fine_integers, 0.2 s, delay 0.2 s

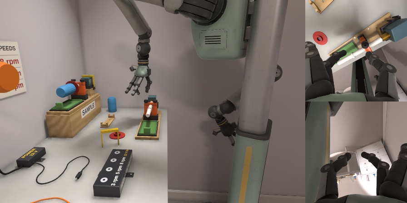R -41 -222 717, -61 -17 -78, 10 -99 14, 25, tips 0 -22 145, 23 102 129, 0 21 146, -23 101 131. L 455 23 1017, 6 -2 -100, -14 -99 1, 49, tips 0 34 145, 23 -99 132, 0 -32 146, -23 -96 135. Base. Camera -167 845 1241, 54 -80 -27, -83 -56 -1
-4053,-22232,71678,28149,805,-9676,2477,0,-2184,14498,2303,10222,12921,0,2063,14637,-2303,10099,13068,45504,2304,101693,31188,-2226,895,4870,0,3394,14496,2303,-9935,13205,0,-3246,14644,-2303,-9568,13509,0,0,0

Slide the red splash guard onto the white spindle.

-4060,-22265,71679,28148,809,-9690,2485,0,-2201,14457,2303,10167,12996,0,2117,14613,-2303,10324,12847,45447,5291,101607,30688,4592,1567,4895,0,3413,14501,2303,-10273,12860,0,-3244,14644,-2303,-9958,13156,1,-2,1
